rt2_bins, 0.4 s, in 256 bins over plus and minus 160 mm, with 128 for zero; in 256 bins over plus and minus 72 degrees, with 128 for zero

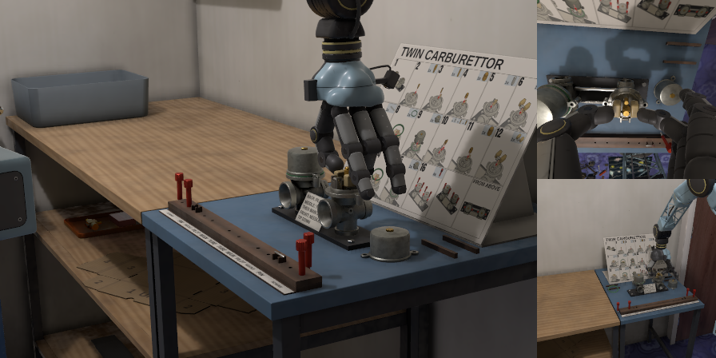R 745 38 903, 1 -4 -100, -19 -98 3, 34, tips 0 -31 158, 30 95 176, 0 26 160, -30 103 174. Base. Camera -172 -953 1232, 59 77 -24, 79 -62 -3

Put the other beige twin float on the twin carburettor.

0 128 128 130 128 128 128 205 128 123 130 128 128 128 128 134 131 128 125 131 128 128 128
